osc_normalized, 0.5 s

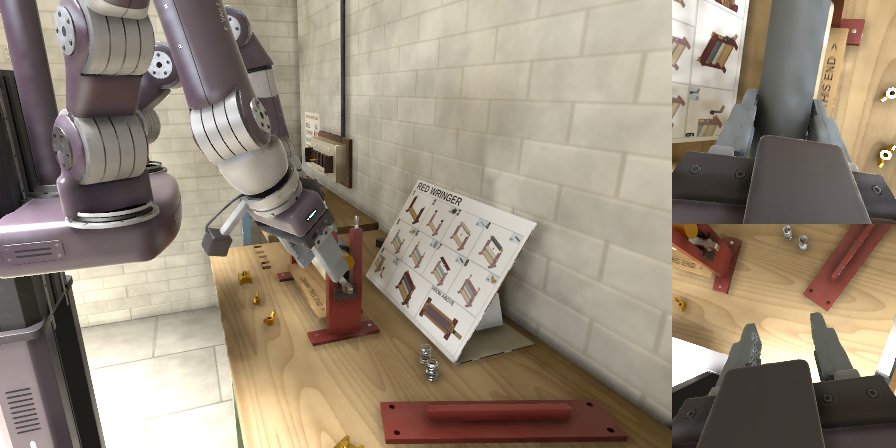R 336 -390 276, 49 26 -83, 45 -89 -2, 52. L 450 -10 177, 31 -48 -82, -94 -1 -35, 52. Base. Camera 184 -898 499, 31 90 -30, 95 -32 -1

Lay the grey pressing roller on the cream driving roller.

[0.000, 0.000, 0.000, 0.000, 0.000, 0.000, -0.11, 0.006, -0.001, -0.019, -0.002, 0.005, 0.001, -0.52, 0.000, 0.000, 0.000]
